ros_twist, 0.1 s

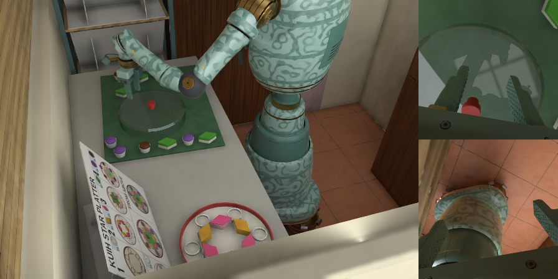R 294 -175 -8, 0 1 -100, 0 -100 -1, 110. L 434 453 107, -1 0 -100, 24 -97 0, 50. Base. Camera -528 1360 1034, 41 -61 -67, -83 -56 0

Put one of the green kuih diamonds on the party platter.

right_twist: {linear: {x: 0.000, y: 0.000, z: 0.000}, angular: {x: 0.00, y: 0.00, z: 0.00}}
right_gripper: {position: 0.110}
left_twist: {linear: {x: 0.217, y: -0.104, z: -0.028}, angular: {x: 0.00, y: 0.00, z: 0.00}}
left_gripper: {position: 0.050}
cmd_vel: {linear: {x: 0.000, y: 0.000}, angular: {z: 0.00}}
